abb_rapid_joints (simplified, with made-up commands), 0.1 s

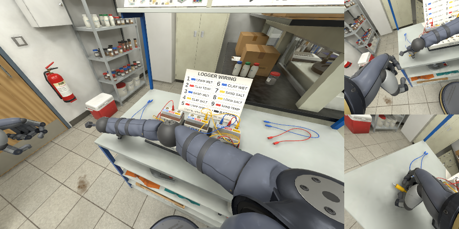R joints 70 -14 -86 39 33 -77 87, 662 80 -2, 0 0 -100, 90 -44 0, 15, tips 17 26 106, 17 68 108, 7 44 74, -10 40 66, -21 39 60. L joints 98 76 -87 102 115 -63 0, 499 299 244, -17 -30 -94, -86 51 -1, 14, tips 17 -27 107, 17 -68 108, 6 -43 74, -10 -41 66, -21 -39 60. Torso joints 712. Base. Head -22 42. Camera 127 -31 570, 69 -28 -67, -38 -93 0
T_ROB_R: MoveAbsJ [70.4,-14.5,-85.6,38.6,33.4,-76.9,87.4], v10, fine, tool0;
T_ROB_R: g_MoveTo 15.1;
T_ROB_R: Set_thumb [17.1,25.8,106.4];
T_ROB_R: Set_index [17.5,67.9,107.7];
T_ROB_R: Set_middle [6.6,43.9,73.8];
T_ROB_R: Set_ring [-9.8,40.4,65.7];
T_ROB_R: Set_little [-21.4,39.1,59.6];
T_ROB_L: MoveAbsJ [98.1,76.1,-87.3,102.4,114.8,-63.3,-0.3], v10, fine, tool0;
T_ROB_L: g_MoveTo 13.9;
T_ROB_L: Set_thumb [17.4,-26.7,106.6];
T_ROB_L: Set_index [17.4,-67.7,107.9];
T_ROB_L: Set_middle [6.2,-43.4,74.0];
T_ROB_L: Set_ring [-10.1,-40.5,66.1];
T_ROB_L: Set_little [-21.5,-38.9,59.6];
Set_torso [711.6];
Set_base [0.0,0.0,0.0];
Set_head [-22.3,42.1];

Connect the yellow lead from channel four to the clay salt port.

T_ROB_R: MoveAbsJ [70.3,-14.8,-85.5,38.1,33.3,-77.0,87.8], v20, fine, tool0;
T_ROB_R: g_MoveTo 13.9;
T_ROB_R: Set_thumb [17.1,28.2,106.4];
T_ROB_R: Set_index [17.5,65.4,107.7];
T_ROB_R: Set_middle [6.6,43.7,73.1];
T_ROB_R: Set_ring [-9.9,40.4,65.8];
T_ROB_R: Set_little [-21.2,39.1,58.9];
T_ROB_L: MoveAbsJ [98.1,76.1,-87.3,102.3,114.8,-63.3,-0.4], v10, fine, tool0;
T_ROB_L: Set_thumb [17.5,-26.5,106.8];
T_ROB_L: Set_middle [6.2,-43.4,74.1];
T_ROB_L: Set_little [-20.6,-39.0,59.6];
Set_head [-22.2,42.1];
